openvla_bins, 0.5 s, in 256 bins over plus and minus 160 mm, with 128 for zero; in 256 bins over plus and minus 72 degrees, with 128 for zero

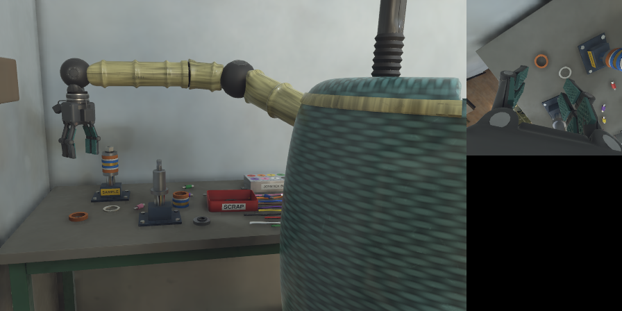R -465 -14 1102, -3 98 20, 52 -15 84, 67. Base. Camera 433, 3 -98 -20

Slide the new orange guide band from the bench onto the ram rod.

122 168 134 128 128 128 176 128 128 128
